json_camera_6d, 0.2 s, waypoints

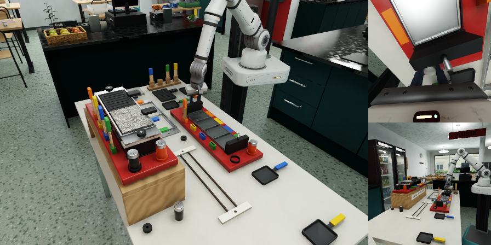R 58 -108 1355, -5 70 71, -97 14 -22, 30. Base. Camera 719, 0 -83 -56
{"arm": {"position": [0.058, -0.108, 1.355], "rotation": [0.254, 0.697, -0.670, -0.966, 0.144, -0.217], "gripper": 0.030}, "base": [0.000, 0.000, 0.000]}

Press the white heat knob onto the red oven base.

{"arm": {"position": [0.058, -0.099, 1.361], "rotation": [0.265, 0.696, -0.668, -0.963, 0.150, -0.225], "gripper": 0.000}, "base": [0.000, 0.000, 0.000]}
